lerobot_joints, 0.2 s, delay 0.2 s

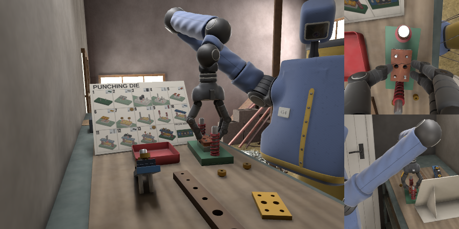R joints 135 25 -111 126 -66 32 29, 556 -32 86, 0 0 -100, -95 31 0, 43, tips 0 -34 177, 15 32 178, -15 32 178. Torso joints 456. Camera 1019 638 281, -43 -89 -15, -90 44 -3
{"j1.pos": 134.8, "j2.pos": 25.3, "j3.pos": -110.5, "j4.pos": 126.4, "j5.pos": -65.6, "j6.pos": 32.0, "j7.pos": 28.7, "grip.pos": 28, "thumb_x.pos": 0.0, "thumb_y.pos": -33.7, "thumb_z.pos": 176.5, "index_x.pos": 15.2, "index_y.pos": 32.2, "index_z.pos": 178.1, "middle_x.pos": -15.2, "middle_y.pos": 32.2, "middle_z.pos": 178.2, "t1.pos": 456.4}

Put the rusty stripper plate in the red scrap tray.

{"j1.pos": 134.8, "j2.pos": 25.3, "j3.pos": -110.5, "j4.pos": 126.3, "j5.pos": -65.6, "j6.pos": 32.0, "j7.pos": 28.6, "grip.pos": 22, "thumb_x.pos": 0.0, "thumb_y.pos": -28.7, "thumb_z.pos": 176.6, "index_x.pos": 15.2, "index_y.pos": 27.2, "index_z.pos": 178.1, "middle_x.pos": -15.2, "middle_y.pos": 27.2, "middle_z.pos": 178.2, "t1.pos": 456.4}
